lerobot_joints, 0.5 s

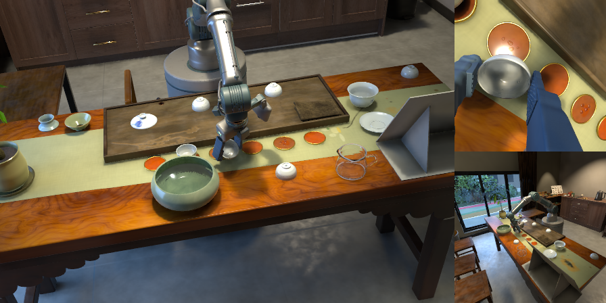R joints 20 50 72 2 80 -25, 581 -192 23, -35 17 -92, -4 98 19, 66. Torso joints 47. Base. Camera 1690 -800 977, -70 36 -61, 50 86 -6
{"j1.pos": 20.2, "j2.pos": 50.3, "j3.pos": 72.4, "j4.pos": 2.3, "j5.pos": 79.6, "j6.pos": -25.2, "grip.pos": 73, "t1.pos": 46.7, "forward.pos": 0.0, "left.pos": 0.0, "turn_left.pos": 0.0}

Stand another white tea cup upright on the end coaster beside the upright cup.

{"j1.pos": 20.1, "j2.pos": 49.8, "j3.pos": 71.9, "j4.pos": 2.2, "j5.pos": 80.7, "j6.pos": -25.1, "grip.pos": 61, "t1.pos": 46.6, "forward.pos": 0.0, "left.pos": 0.0, "turn_left.pos": 0.0}
